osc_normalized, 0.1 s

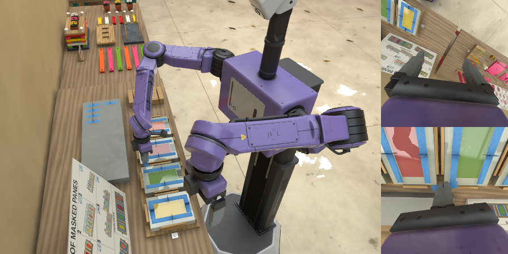R 480 -170 58, 0 -1 -100, 8 100 -1, 0. L 520 334 424, 0 0 -100, 0 100 0, 94. Base. Camera 765 673 1054, -38 -63 -68, -87 49 2

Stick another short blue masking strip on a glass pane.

[0.039, 0.085, 0.002, -0.001, 0.000, -0.071, 0.99, 0.000, 0.000, 0.000, 0.000, 0.000, 0.000, -1.00, 0.000, 0.000, 0.000]
